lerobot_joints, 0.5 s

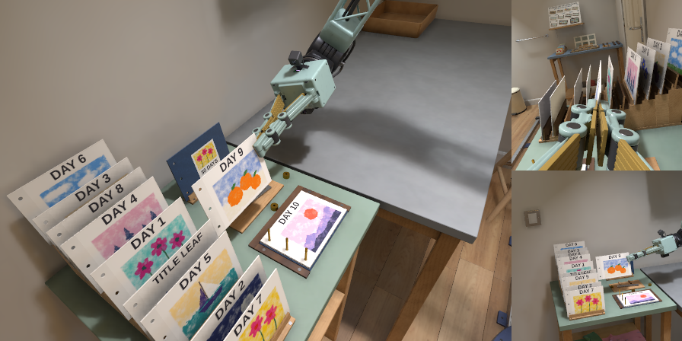R joints 17 63 87 76 84 47, 904 75 184, 12 97 -21, 94 -18 -30, 1. Torso joints 163. Base. Camera 664 544 574, 36 -66 -66, -90 -42 -7
{"j1.pos": 16.9, "j2.pos": 63.4, "j3.pos": 87.3, "j4.pos": 75.7, "j5.pos": 84.2, "j6.pos": 47.0, "grip.pos": 0, "t1.pos": 163.0, "forward.pos": 0.0, "left.pos": 0.0, "turn_left.pos": 0.0}

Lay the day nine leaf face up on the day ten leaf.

{"j1.pos": 19.8, "j2.pos": 67.0, "j3.pos": 85.8, "j4.pos": 69.2, "j5.pos": 89.2, "j6.pos": 77.7, "grip.pos": 0, "t1.pos": 162.9, "forward.pos": -0.1, "left.pos": 0.1, "turn_left.pos": 0.0}
